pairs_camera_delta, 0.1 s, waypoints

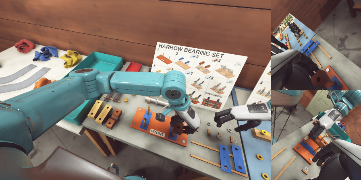R 353 137 440, 0 66 75, -94 -26 23, 47, tips 15 16 125, 21 78 126, 4 78 126. L 175 150 469, -12 57 81, -91 -38 13, 30, tips 15 -24 124, 22 -69 125, 4 -69 125. Base. Camera 565, 0 -66 -75

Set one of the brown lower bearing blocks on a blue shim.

R: position x=-1 y=+0 z=+0 rotation rx=+0.1 ry=+0.7 rz=+0.7 grip=-1 thumb thumb_x=+0 thumb_y=-1 thumb_z=+0 index index_x=+0 index_y=+0 index_z=+0 middle middle_x=+0 middle_y=+0 middle_z=+0 | L: position x=+0 y=+7 z=+8 rotation rx=-0.4 ry=-0.1 rz=+0.4 grip=-14 thumb thumb_x=+5 thumb_y=-31 thumb_z=-11 index index_x=-2 index_y=+22 index_z=-7 middle middle_x=+0 middle_y=+11 middle_z=-4 | base forward=+0 left=+0 turn_left=+0.0
